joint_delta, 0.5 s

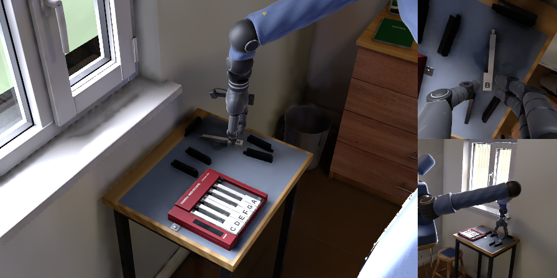R joints 113 34 -126 104 -63 13 -144, 769 -212 51, -1 1 -100, 51 -86 -1, 30, tips 0 -27 177, 15 26 178, -15 26 178. Torso joints 594. Base. Camera -25 773 1098, 52 -56 -65, -72 -69 2

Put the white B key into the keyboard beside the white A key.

R490502497502510484498499t500500500i500500500m500500500 B500500500
